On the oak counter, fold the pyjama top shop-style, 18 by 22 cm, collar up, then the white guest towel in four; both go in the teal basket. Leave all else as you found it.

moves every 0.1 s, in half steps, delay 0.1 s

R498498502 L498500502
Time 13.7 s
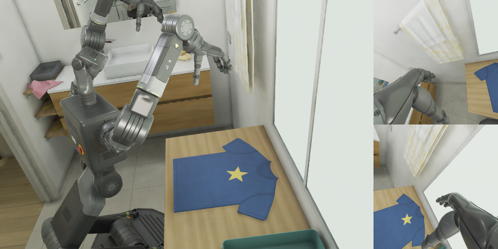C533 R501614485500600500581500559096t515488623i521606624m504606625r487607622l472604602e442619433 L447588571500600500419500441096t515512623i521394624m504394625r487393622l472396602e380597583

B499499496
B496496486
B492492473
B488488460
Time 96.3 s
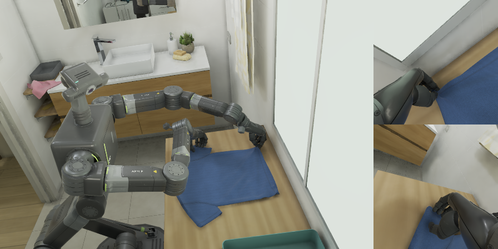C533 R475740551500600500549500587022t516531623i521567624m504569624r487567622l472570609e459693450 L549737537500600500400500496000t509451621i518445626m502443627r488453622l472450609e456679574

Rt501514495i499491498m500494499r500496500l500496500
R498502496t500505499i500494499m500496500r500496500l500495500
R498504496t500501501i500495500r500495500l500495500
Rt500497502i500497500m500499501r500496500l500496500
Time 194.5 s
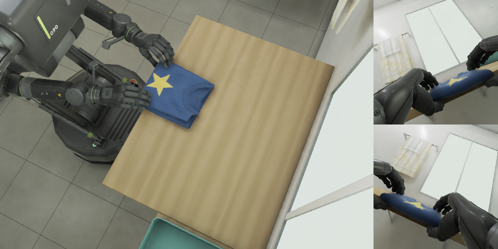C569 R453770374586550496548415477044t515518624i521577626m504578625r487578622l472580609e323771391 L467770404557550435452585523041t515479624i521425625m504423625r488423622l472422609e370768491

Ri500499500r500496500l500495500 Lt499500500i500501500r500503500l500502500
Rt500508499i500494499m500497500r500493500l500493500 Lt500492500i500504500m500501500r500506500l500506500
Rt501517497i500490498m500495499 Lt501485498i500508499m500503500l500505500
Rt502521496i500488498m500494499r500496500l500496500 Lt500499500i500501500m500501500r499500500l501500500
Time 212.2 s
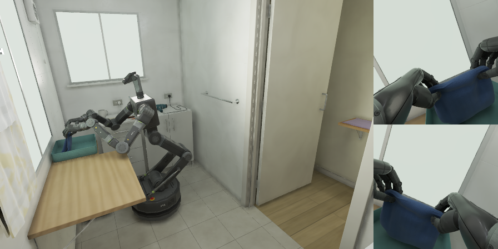C519 R253639647468579447424445465003t516543622i519561626m504560624r488556622l472556609e310660741 L267639617439579509576555536003t517457622i523440626m503439626r487447622l472445609e374663599

R531532514507498485500 L529530514505500485500
R529532514507500485500 L529536514507500483500
R529532509509500486500 L530544512510502482500
R500488494499500504500 L505496497500500500500t502474487 B500500500
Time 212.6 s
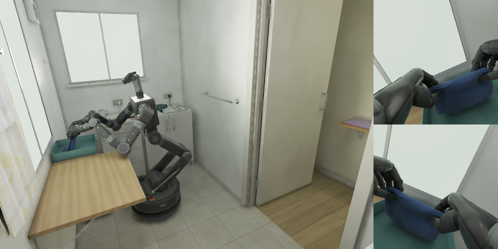C519 R259646650476584451419455463003t516542622i519561626m504560624r488556622l472556609e313663744 L272643619445583511580547537003t517457623i523440626m503439626r487447622l472446609e376664599

hold
hold
Li497521492
hold
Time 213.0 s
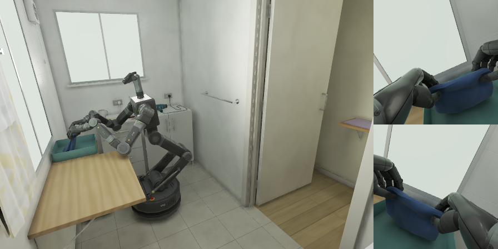C519 R259645650475583450420454463003t516542622i519561626m504560624r488556622l472556609e312663743 L272643619445583511580548537003t517458623i523440626m503439626r487447622l472446609e376664599

L503498499m501510496
Lt502473486m501511495e502492488
Le502486480
Le505484478
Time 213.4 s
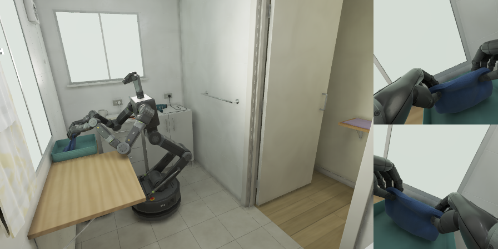C519 R258645650475583450419454463003t516542622i519561626m504560624r488556622l472556609e312663743 L272643619446583511580547537003t517458623i524440626m504440626r487447622l472446609e376663599

hold
hold
hold
hold
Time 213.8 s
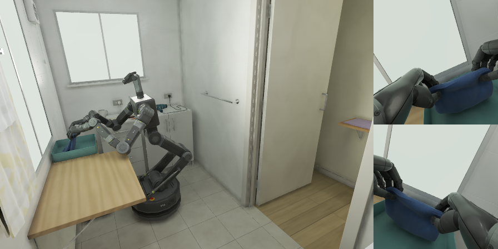C519 R258645649475583450420454463003t516542622i519561626m504560624r488556622l472556609e312662743 L272643619445583511580547537003t517458623i524440626m504440626r487447622l472446609e376661596

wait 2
Le500494494
Le504474468
L502496501e508452444
Le508440435
Le508434442
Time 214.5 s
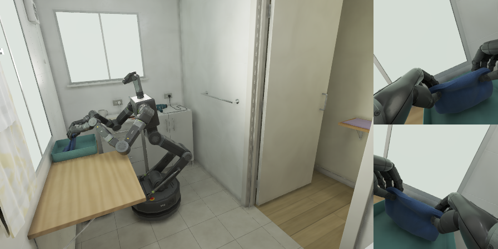C519 R258645650475583450420454463003t516542622i519561626m504560624r488556622l472556609e312663743 L272643619445583511580547537003t517458623i524440626m504440626r487448622l472446609e377657590

Le506432447
Le505430451
Le503430459
Le501428465
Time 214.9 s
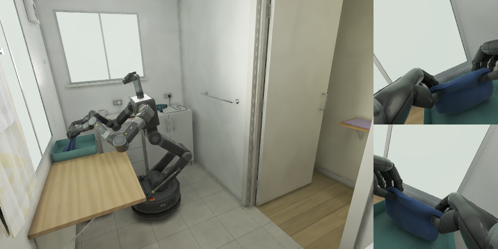C519 R258645649475583450420454463003t516542622i519561626m504560624r488556622l472556609e312663743 L272643619445583511580548538003t517458623i524440626m504440626r487448622l472446609e378643579

Le501428471
Le500430475
L501498503e498430480
Le499442485
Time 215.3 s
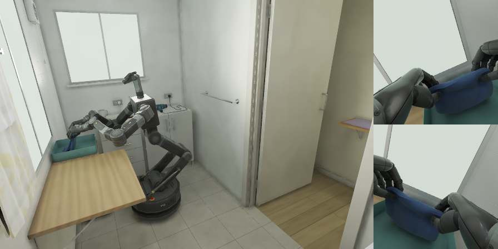C519 R258645649475583450420454463003t516542622i519561626m504560624r488556622l472556609e312662743 L272643619445583511579548538003t517458623i524440626m504440626r487448622l472446609e379628572

hold
hold
hold
hold
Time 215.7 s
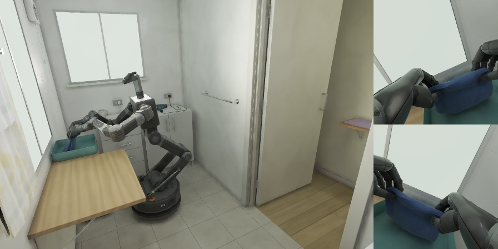C519 R258645649475583450420454463003t516542622i519561626m504560624r488556622l472556609e312662743 L272643619445583511580547537003t517458623i524440626m504440626r487448622l472446609e378621571

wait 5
R507504504501500498500 L507504504501500498500
R511510506502500494500 L511512506502500494500
R515514507504500493500 L515518507504500493500
R515516507504500493500 L517520507504500493500
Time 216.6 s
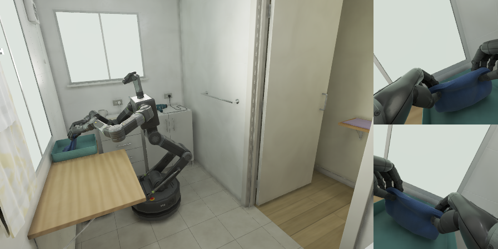C519 R260647650477584451418456463003t516542622i519561626m504560624r488556622l472556609e313663744 L273645619447584512581545538003t517458623i524440626m504440626r487448622l472446609e379621571

R517520507505500491500 L518524508505502491500
R518522508505500491500 L518526508506502489500
R520522509506498489500 L520528511506500489500
R520524511506498489500 L522528511506500487500
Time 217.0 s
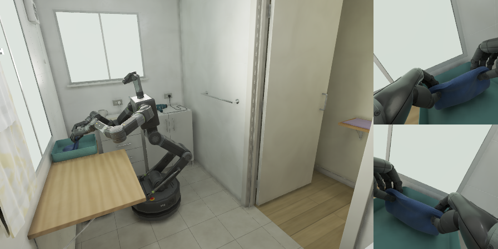C519 R263652651482587454416462461003t516542622i519560626m504560624r488556622l472556609e314664744 L277651621453587516584538539003t517458623i524440626m504440626r487448622l472446609e380622570

R522524511506500487500 L524528512506500487500e503498499
R522526511506500487500 L524528512506500487500
R524526510506500487500 L524530512506500487500
R522526511507500485500 L522530511507500485500
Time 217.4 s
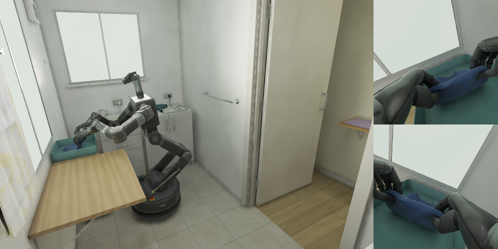C519 R268657653490590458413471459003t516542622i519560626m504560624r488556622l472556609e315665746 L282657623461590520587529541003t517458623i524441626m504440626r487448622l472446609e381623570

R522526511507500485500 L522528511505500485500
R522526511507500485500 L522526511505502485500
R522526511506500487500 L522524511506502487500
R520520511506500487500 L520522509506500487500
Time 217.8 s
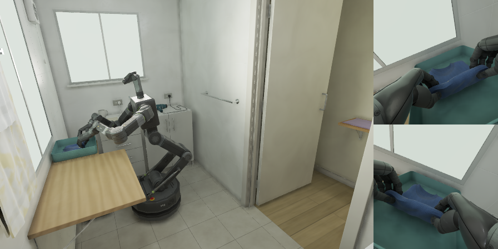C519 R273663656500593462411483458003t516542622i519560626m504560624r488556622l472556609e317667746 L287663625471593524589518541003t517458623i524441626m504440626r487448622l472446609e381624570

R518520510506500487500 L520520511506500487500
R517518507506500489500 L518518510506500489500
R517516507505500491500 L515516507505500491500
R515514507503500490500 L513512506502500492500
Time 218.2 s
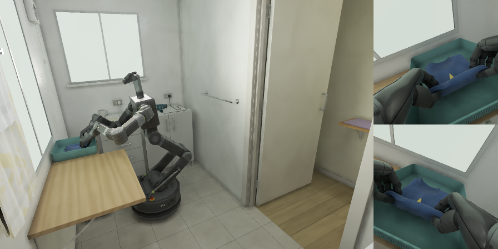C519 R276668657507594466410491458003t516542622i519560626m504560624r488556622l472556609e318668747 L291668627478594528590509542003t517458623i524441626m504440626r487448622l472446609e382625570

R509508505502500494500 L509506505502500494500
Lr500501500
hold
hold
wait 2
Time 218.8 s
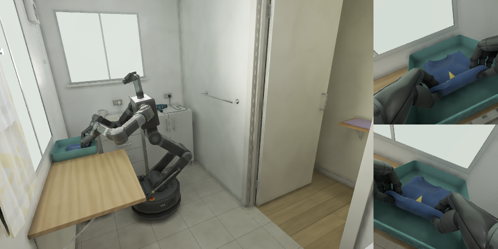C519 R278670658510594467410495458003t516542622i519560625m504560624r488556622l472556609e319668747 L292670628481594529591505542003t517458623i524441626m504440625r487448622l472446609e382626570

R503498503t503523489i501482493m500494498r500499499l500501500 Lt502475488i496518493m501509496r500499500
R503498503501500498500t501510496i502490497m500497500r500502499l500503500 L501498503501500498500t500487495i497511496m500506498r500496500l500497500
R503498503t499494501i502500499m500502501r500507499l501507500 L503498503t499505500i498499498m500499499r500490500l500490500
R504496501501500498500t499491502i501501500m500501501r500505500 L504498501501500498500t499507501i500500499m500501500r500493500l500494500
R504496501501500498500t499485501i500507500m500506500r500509500l500508500 L504498501501500498500t499513501i500494499m500495500r500492499l500491500
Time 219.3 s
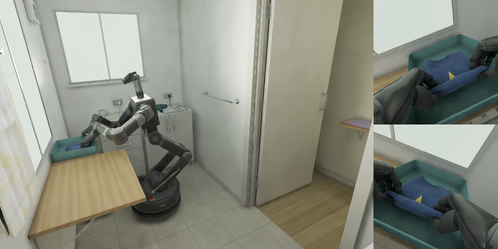C519 R278670658511594467409496458008t516538623i521560625m504561625r487560621l472561609e319668747 L292670628482594529591504542007t516462623i521440625m504440625r487442622l472440609e382625570

R504496501501500496500t499491501i500504500m500502500r500502500l500503500 L504498501501500498500t499509501i500497500m500497500r500497500l500497500
R503498503t500491500i500507500m500506500r500506500l500507500 L503496503501500496500t500510500i500493500m500493500r500492500l500492500
R505496504501500498500t500498500i500502500m500502500r500502500l500503500 L503496503t500502500i500498500m500498500r500497500l500497500
R505494504503500499500t500497500i500505500m500505500r500506500l500506500 L503494503503500499500t500504500i500494500m500494500r500493500l501493500e499490497
